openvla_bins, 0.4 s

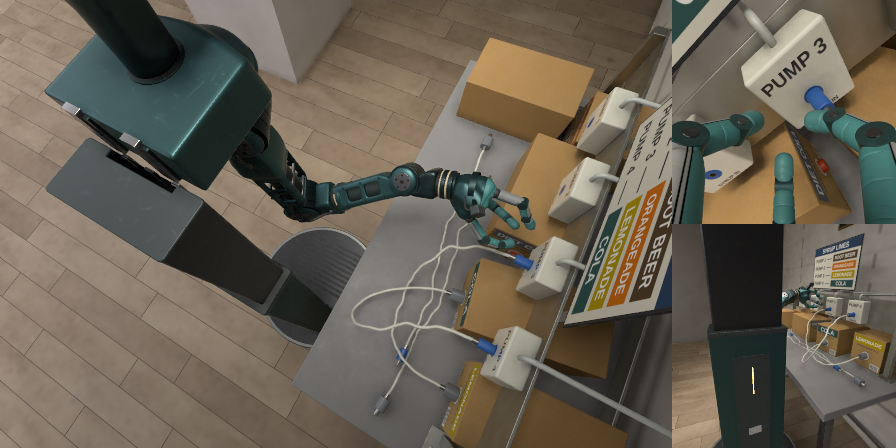R 366 11 749, 80 59 9, -39 41 83, 42, tips 0 -29 152, 25 15 152, -26 15 152. Base. Camera 1028, -11 -33 -94

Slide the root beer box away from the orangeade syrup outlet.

134 107 146 78 119 99 57 128 131 128 124 126 128 131 127 128 128 128 128
